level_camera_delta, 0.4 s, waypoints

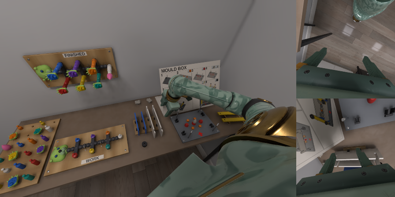R 95 484 405, -18 97 17, 25 21 -95, 61. L -463 450 -185, 0 100 2, 47 2 -88, 110. Base. Head -36 44. Camera 580, 0 70 72, 100 0 0

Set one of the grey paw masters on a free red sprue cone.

R413488550484587516500 L500501500500500500500 B500500500
